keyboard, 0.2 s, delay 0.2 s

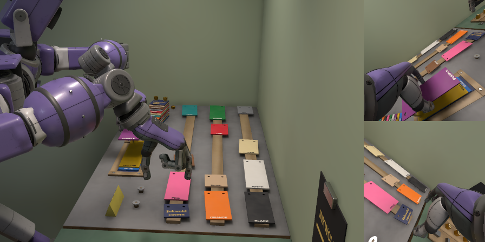R -31 436 836, 0 100 0, 100 0 -1, 48, tips 15 4 125, 15 90 126, 6 44 74, -10 40 66. L -142 466 1192, 2 100 0, -100 2 8, 35, tips 16 -12 125, 15 -80 125, 6 -45 63, -10 -43 56. Base. Camera 558, 0 35 94, 100 0 0

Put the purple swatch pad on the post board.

L> f3 x16
